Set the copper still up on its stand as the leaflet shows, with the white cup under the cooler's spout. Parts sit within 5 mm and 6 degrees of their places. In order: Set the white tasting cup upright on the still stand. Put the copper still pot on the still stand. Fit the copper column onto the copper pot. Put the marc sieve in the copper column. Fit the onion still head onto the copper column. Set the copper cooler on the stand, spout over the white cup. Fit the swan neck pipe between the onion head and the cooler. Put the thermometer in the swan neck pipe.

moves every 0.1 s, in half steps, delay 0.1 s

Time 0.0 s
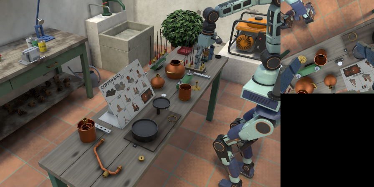C535 R591668560500600500432500427138e677579571

hold
B501502501
B502506504
B503513508
B505520513
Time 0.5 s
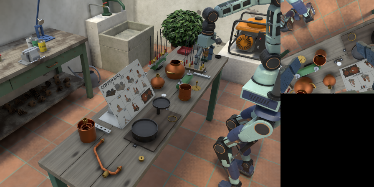C535 R590667558500600500433500426138e676579570

B507525516
B508528518
B509532520
B509534522
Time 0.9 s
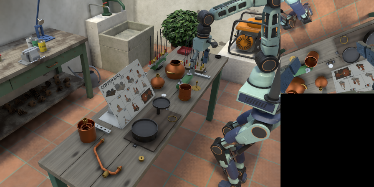C535 R581667547500600500436500423138e667579563

B509534522
B509534522
B508532521
B508530519
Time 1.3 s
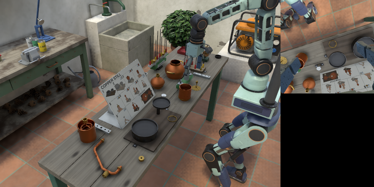C535 R569668530500600500442500419138e654579552

B507525516
B506520513
B504513509
B502507505
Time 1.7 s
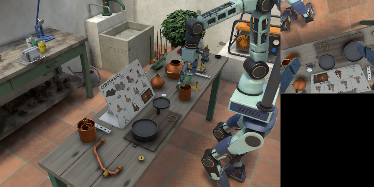C535 R562668518500600500445500416138e645579544

hold
hold
hold
hold
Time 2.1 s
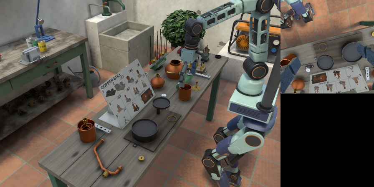C535 R561668517500600500446500416138e643579542

hold
R500508515
R500518535502502501460
R497528560503502503460
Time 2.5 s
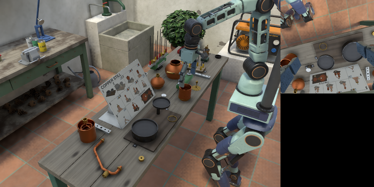C535 R561669519500600500446500416138e644579542

R493534581505502506460
R489536595505504506460
R484538602507504506466
R483538601507504506500
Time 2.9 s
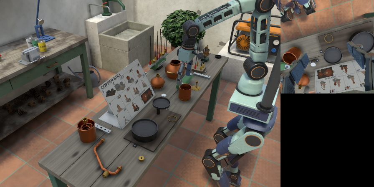C535 R559676537497600503444501417095e645579544

R480538603508506507500
R478536602508506507500
R478536602508506509500
R476534601508506509500
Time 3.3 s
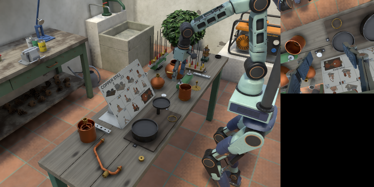C535 R555685560492599509440502420082e642579547

R472532600508506509500
R469532599510506509500
R468534601509506511500
R466532601509506511500
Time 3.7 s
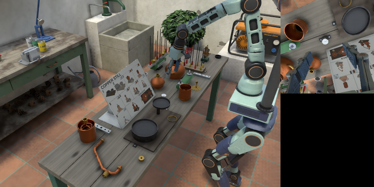C535 R550692582487598515437503423082e635581552

R464530600507506511500
R460530601507506511500
R460530599509506511500
R461530597509506511500
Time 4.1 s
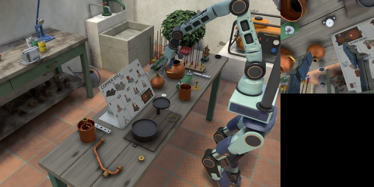C535 R542699605481596521433503426082e626586559

R457530596507506511500
R456532598507506511500
R455536595507506511500
R454540593507504511500
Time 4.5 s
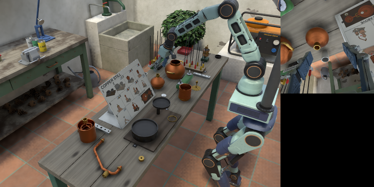C535 R534706626476593527430502429082e616593568

R451544590505504510500
R450550585505504510500
R450554579506504508500
R452558571506504508500
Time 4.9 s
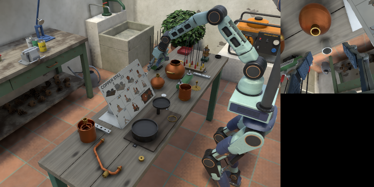C535 R524717646471590531428501431082e606605580

R453560561506504508500
R463550541504504507500
R474538526
R486518511
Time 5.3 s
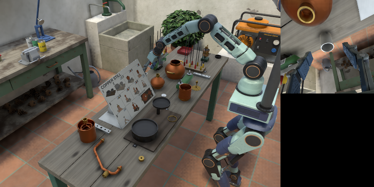C535 R515729658469588535426500433082e598619588

hold
hold
hold
R494514507
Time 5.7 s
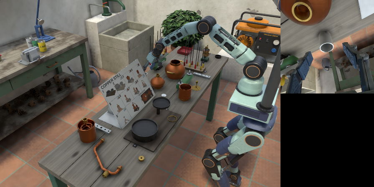C535 R514730659468588535426500433082e596622589

R488530513502500501500
R484542518
R484544520
R486542521502500501500
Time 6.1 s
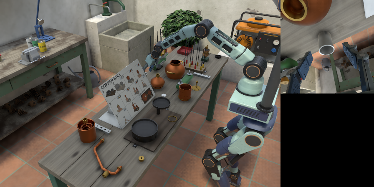C535 R512736661468588536426501433082e594627591

R487540517
R488530513
R493522510500500500460
R496514505500500500460
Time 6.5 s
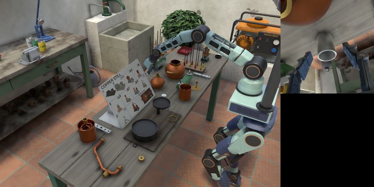C535 R509744665468587537426501433082e591636593

R497506503500500500460
R499502502500500500460
R500502500500500500470
R500500500
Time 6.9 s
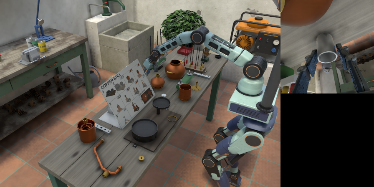C535 R508746666468588536426501433045e590639594

hold
hold
hold
hold
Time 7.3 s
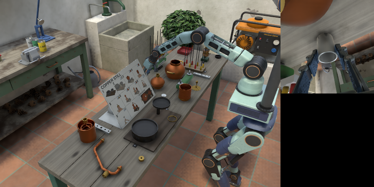C535 R508746666468588536426501433044e590639594

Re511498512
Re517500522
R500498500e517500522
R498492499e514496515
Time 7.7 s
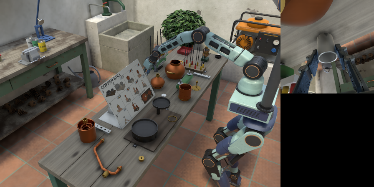C535 R508746666468588537426501433044e592639596

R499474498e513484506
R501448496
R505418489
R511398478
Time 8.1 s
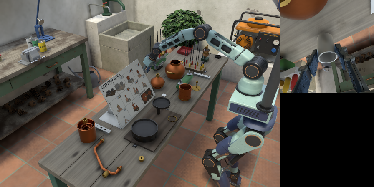C535 R509738665468587537426501433046e595635598

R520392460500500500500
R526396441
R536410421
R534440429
